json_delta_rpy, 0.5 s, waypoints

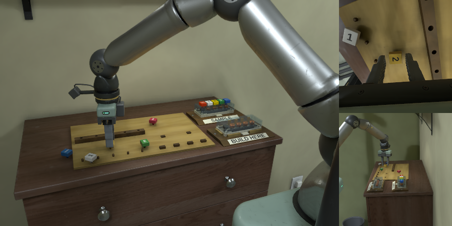R 457 411 40, 0 0 -100, 97 -24 0, 36. Base. Camera -296 517 433, 86 -33 -38, -35 -94 2

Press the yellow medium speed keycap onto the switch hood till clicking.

{"arm": {"position": {"x": 0.3, "y": -0.1, "z": -5.2}, "rotation": {"roll": 0.1, "pitch": -0.1, "yaw": -0.3}, "grip": 0.00}}
